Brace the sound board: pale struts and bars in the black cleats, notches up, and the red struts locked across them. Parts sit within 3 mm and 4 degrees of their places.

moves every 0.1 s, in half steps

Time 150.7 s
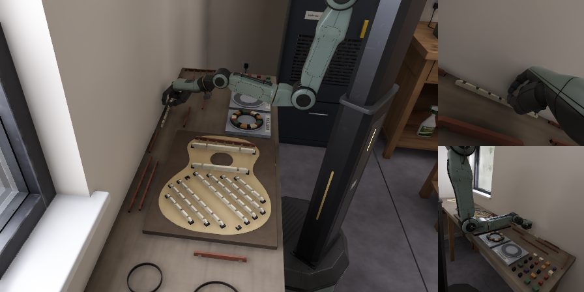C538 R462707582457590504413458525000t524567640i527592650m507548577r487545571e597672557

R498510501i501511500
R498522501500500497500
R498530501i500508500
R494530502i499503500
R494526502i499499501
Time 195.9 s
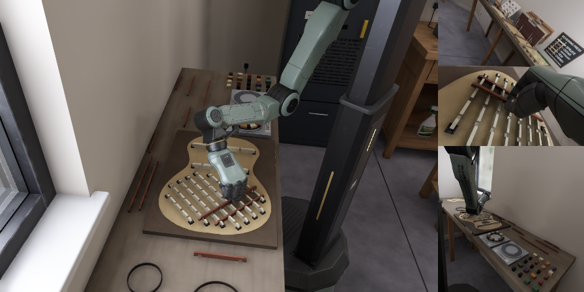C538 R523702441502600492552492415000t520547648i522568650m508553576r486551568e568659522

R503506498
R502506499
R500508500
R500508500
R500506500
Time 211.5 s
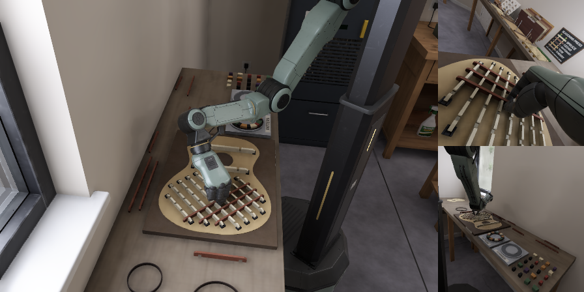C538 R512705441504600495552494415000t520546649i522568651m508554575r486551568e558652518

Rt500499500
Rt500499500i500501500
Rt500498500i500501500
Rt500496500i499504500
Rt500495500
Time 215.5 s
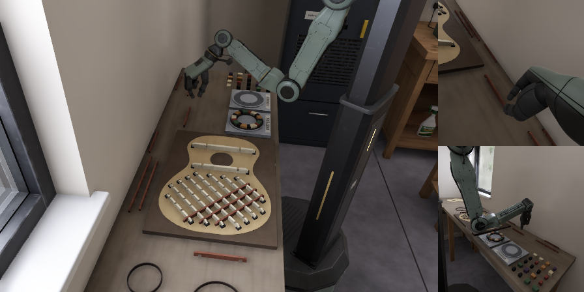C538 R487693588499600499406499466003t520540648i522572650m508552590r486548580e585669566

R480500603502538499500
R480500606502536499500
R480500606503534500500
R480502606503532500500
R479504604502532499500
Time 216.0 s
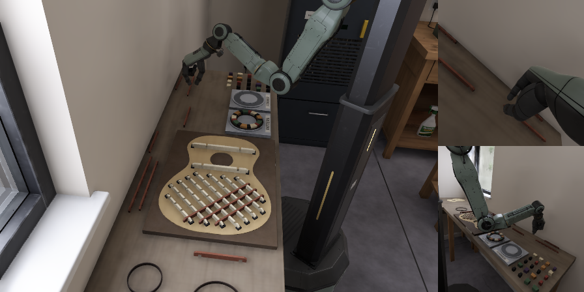C538 R482693617500600499400500499003t520540648i522572650m508552590r486548580e579666574

R479508604502530499500
R480518603503528500500
R483528593504524499500
R486536574503520500500
R489538548503514500500
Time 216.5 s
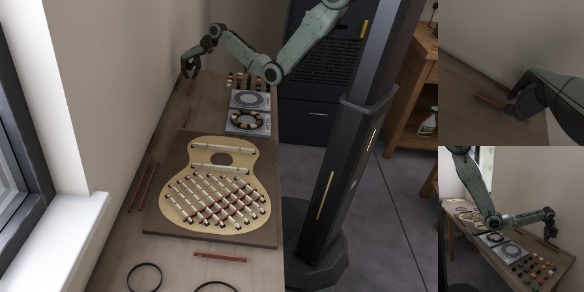C538 R478700641500600499402501521003t520540648i522572650m508552590r486548580e572661584

R495534524
R498524507
hold
hold
hold
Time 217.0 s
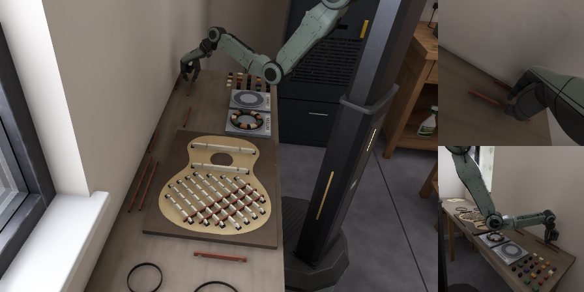C538 R477704643500600500403500523003t520540648i522572650m508552590r486548580e572661585

R504512502i500499499
R507522502t500503500i500495499m500500498r500500498
R506524501t500500501i500499500m499500500r500500501
R503518500501498502500t500501500r500500501
R500516500m500500501r500500501
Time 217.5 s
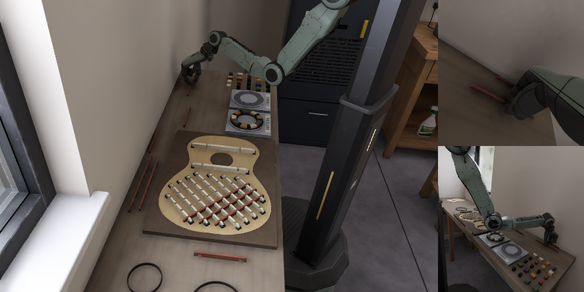C538 R478709643500600501402500522001t520542649i522570650m507552590r486548580e573662584

R500514500
R500508500
hold
hold
Rt500502500i500498500
R500502500t500504500i500496500
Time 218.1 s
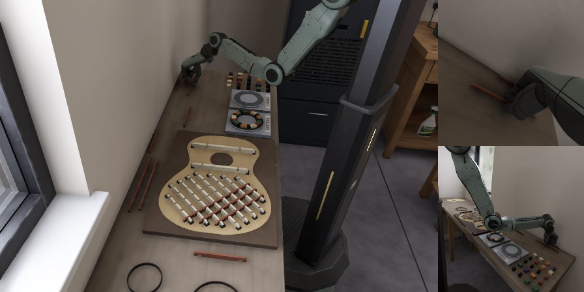C538 R478710643499600501402499522000t520543648i522570650m508552590r486548580e573662584

hold
Rt499504500i500495500
Rt499499500i500498500
Rt500503499i500496499m500500499r500500499
Rt501507498i501493497m500500496r500500496
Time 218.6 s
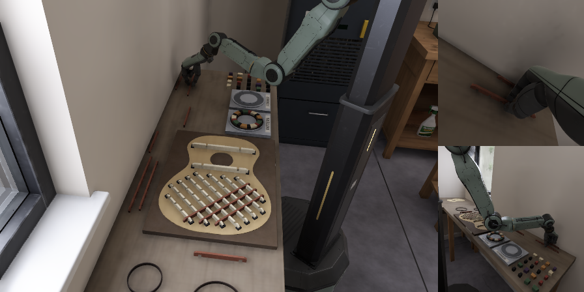C538 R478710643499600501402499522000t519545648i522567651m508552589r486548579e573662584

hold
Rt501508498i501493498m500500496r500500496
Rm500500496r500500497
R502498499i501492498m500500496r500500497
R499492498m500500496r500501497
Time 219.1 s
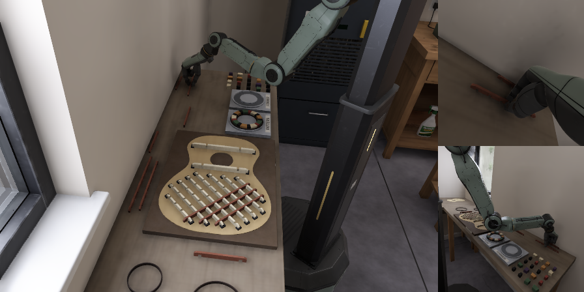C538 R478710643500600501402500522000t519546648i522567650m508552582r486548573e573662584

R499482498m500500496r500501497
R500472500
R502464489500498500500m500500497r500501497
R503454468500492500500
R504452442499482498500m500501497r500501498
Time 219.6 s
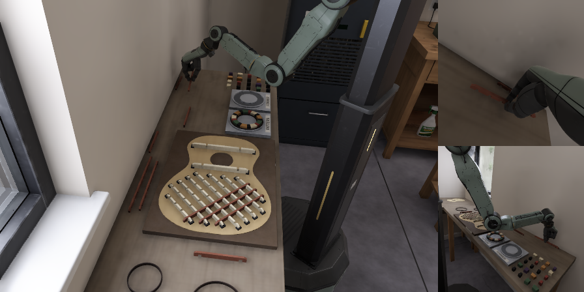C538 R479700638500600501402499517000t519546649i522566650m508553578r486550569e573662583

R505454418497476500500r500501498
R506464402498472501500
R508478396500468500500
R506488392499464498500
R506496392497464500500
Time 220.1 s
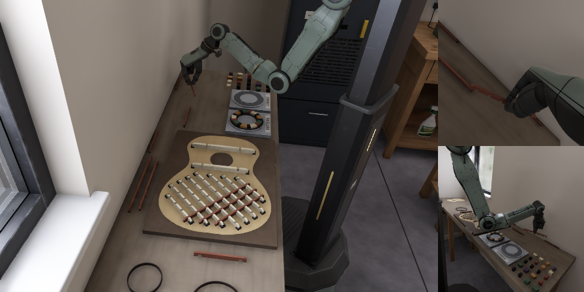C538 R480693611499600501401499488000t519546649i522566650m508554576r486551567e577666575

R507502394497462500500
R507502397497462500500
R506500400498462501500
R506500402498462501500
R507502404497462500500
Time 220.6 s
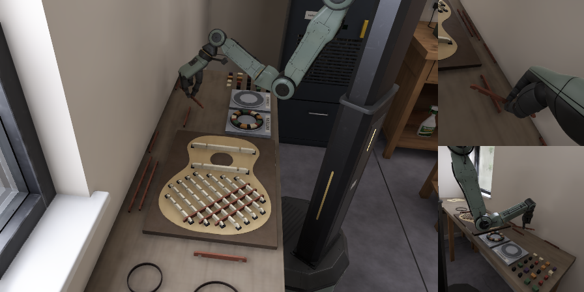C538 R482693583498600500411499454000t519546649i522566650m508554576r486551567e580668568

R507502407497462500500
R507500410497462500500
R507500410497462500500
R505500411497462500500t502507498m500501500r500501500
R505500411496462501500
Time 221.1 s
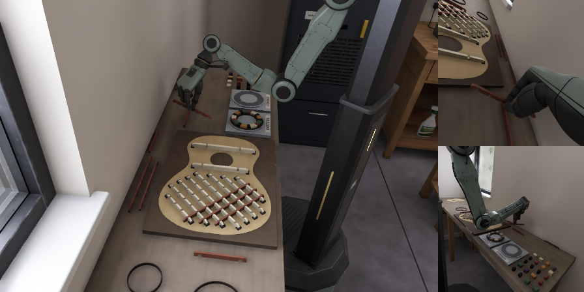C538 R483693558498600499433498426000t520546649i522566650m508554576r486551567e578668563

R506502412497464500500
R506502412497464500500
R506500412497462500500
R503500412498462501500
R505500411497462500500
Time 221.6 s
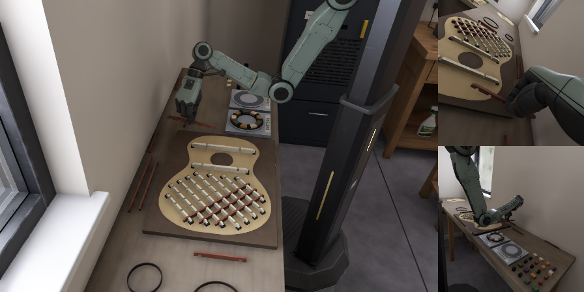C538 R485693533499600498464497407000t520546649i522566650m508554576r486552567e573666558

R507500410497464500500
R507500410497464500500
R507500410497464500500
R504500406497464500500
R506500402497462500500
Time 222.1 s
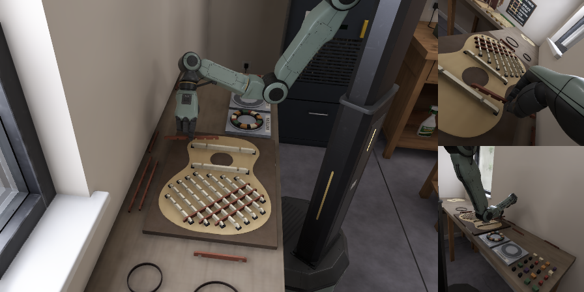C538 R486693507500600496499496400000t520546649i522566650m508554576r486552567e564663550

R508498401497462500500
R506498400497464500500
R506500395497466500500
R506500392497466500500
R507502394498468501500
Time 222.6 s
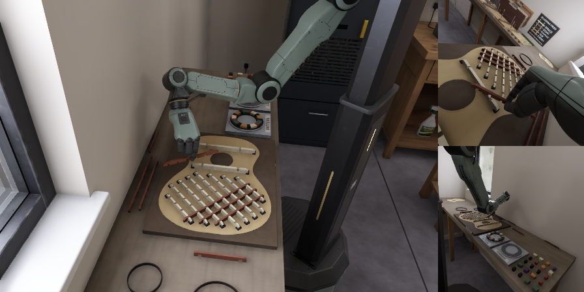C538 R488694478503600496533495406000t520546649i522566650m508554576r486552567e552655537

R506504395498470501500
R507512404497474500500
R505522421497480500500
R503528448498486501500
R501530474
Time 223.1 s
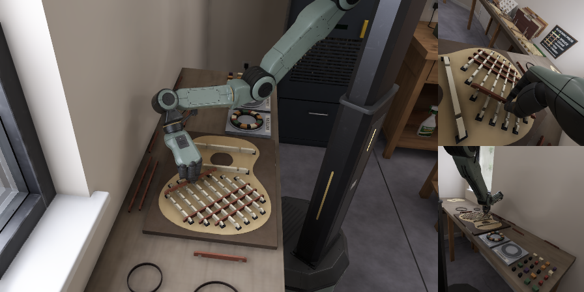C538 R489699457504600496551495414000t520546649i522566650m508554576r486552567e544644522

R500524493
hold
hold
hold
hold
hold
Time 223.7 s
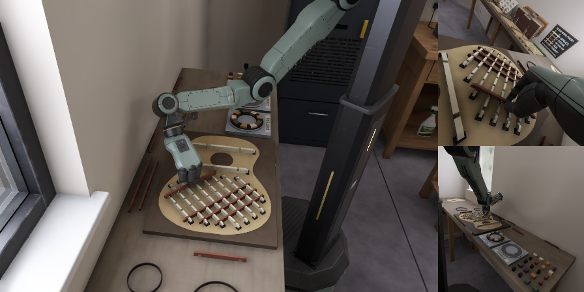C538 R489701456503600495551494414000t520546649i522566650m508554576r486552567e544643522

hold
R498500501
hold
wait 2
R501496502497496500500
R501494502497494500500
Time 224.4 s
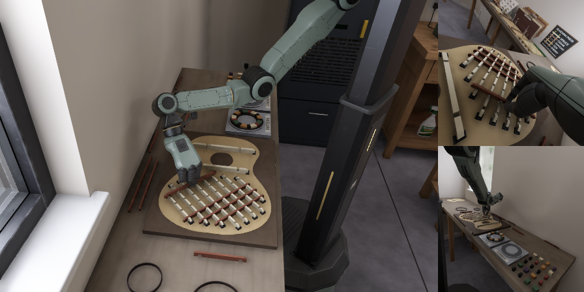C538 R489701457503600495552494415000t520546649i522566650m508554576r486552567e543643522

hold
R501500502499498498500
R501504502
R500508500
R502510499
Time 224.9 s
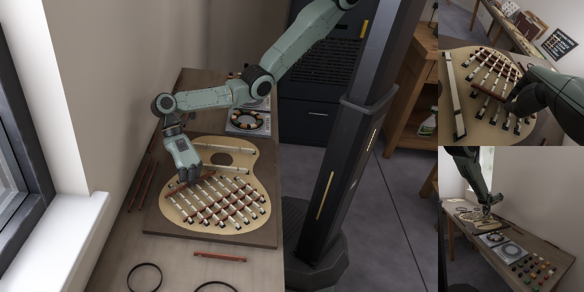C538 R489702457504600494553492416000t520546649i522566650m508554576r486552567e542642522

R503508498
R503508498
R503508498
R502508499
R500508500
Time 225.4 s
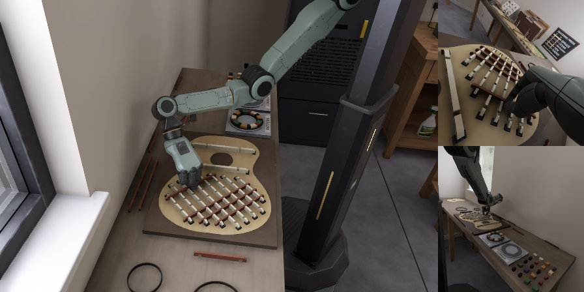C538 R489704456504600494553492416000t520546649i522566650m508554576r486552567e543642521

hold
hold
hold
Rt501504499i501496499
Rt500501500i500499500
Rt500499500i500501500
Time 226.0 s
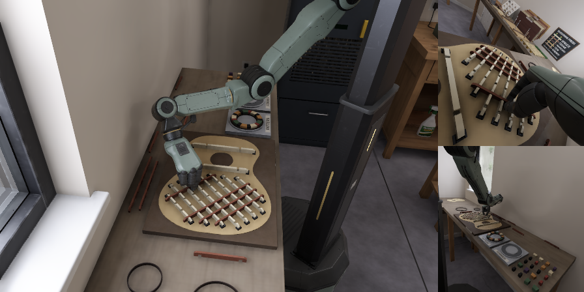C538 R489704456504600494553492416000t520546649i522567651m508554576r486552567e543642521

hold
Rt500499500i500501500
Rt500499500i500501500
Rt500495500i499505500
Ri499504500
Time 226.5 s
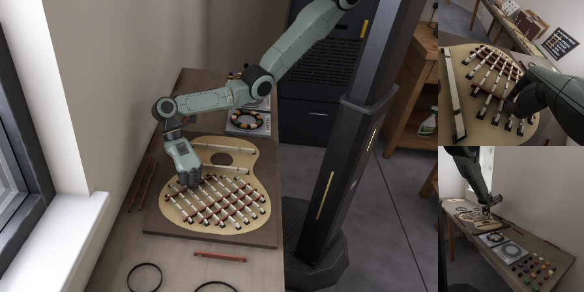C538 R489704456504600494553492416000t520543649i522569651m508554576r486552567e543642521

hold
hold
R500498500t501498500
R500492500
R500482500t500501500m500498503r500499503
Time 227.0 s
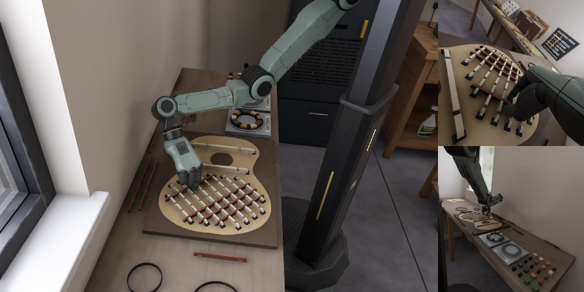C538 R489703456504600494553493416006t520539649i521572651m508554576r486552567e543642521

R500474500m500499504r500497507
R497472502500506500500m500499509r500497508
R491472502500514500500i500500499m500501506r500498508
R486476501500524500500m500500503
R480482503501532502500m500500503r500500503
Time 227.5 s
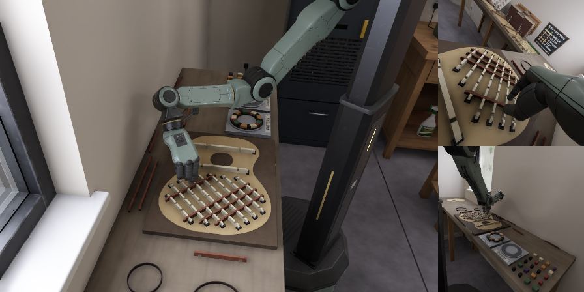C538 R487696456503600493541493409003t520540649i521572650m508553584r486548578e544645523

R478488504503536500500m500500503r500500502
R478488501500538500500
R478490501500538500500m500500502
R480494503501536502500m500500502
R480494503501536502500
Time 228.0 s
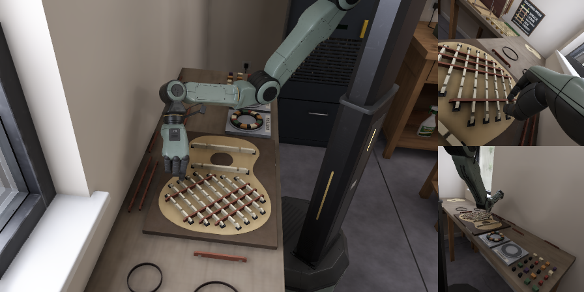C538 R481694457501600494507494400003t520540649i521572650m508553588r486548580e549650527

R481496502501536502500m500499502
R481496502501538502500
R481498502500538500500
R481498502500536500500
R482500503503536500500
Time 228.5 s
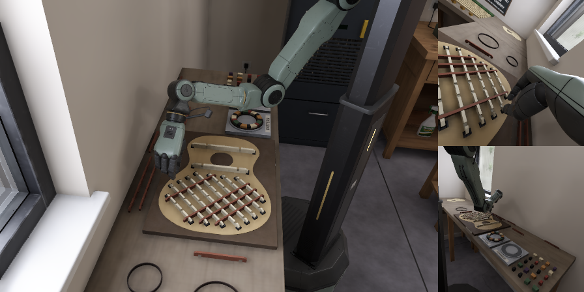C538 R475693458499600495471495404003t520540649i521572650m508552590r486548580e555654528

R481498502503536500500
R483500501501536502500
R483502501501538502500
R484502502502538499500
R481498502500536500500
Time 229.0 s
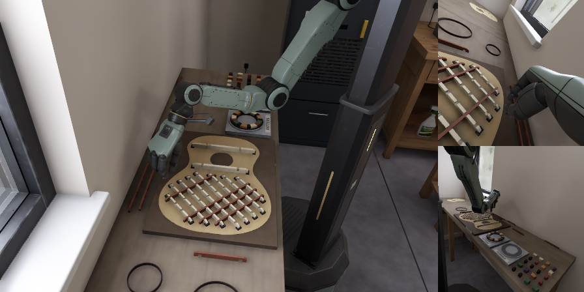C538 R470693458499600497439497421003t520540649i521572650m508552590r486548580e558656528

R483502501501536502500
R483504501503536500500
R481504502502536499500
R481502502500536500500
R482504503501538502500
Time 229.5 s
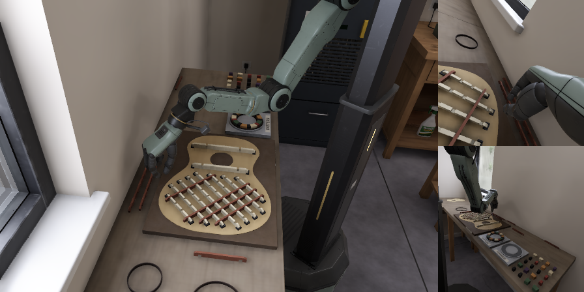C538 R465694459498600498415498447003t520540649i521572650m508552590r486548580e560656525

R484506502503538500500
R483506501502536499500
R480506500500536500500
R481508502500538500500
R481510502502538499500
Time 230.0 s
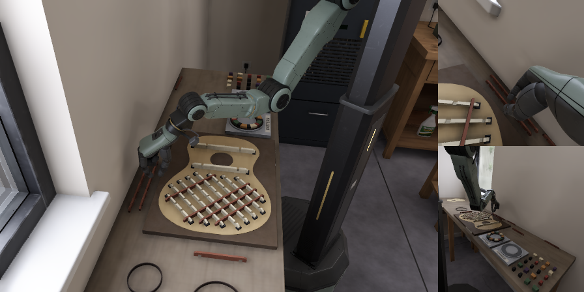C538 R459696459499600499402499481003t520540649i521572650m508552590r486548580e559653520

R481510502502536499500
R481512502500536500500
R478514501500536500500
R480514503502534499500
R481514502502530499500
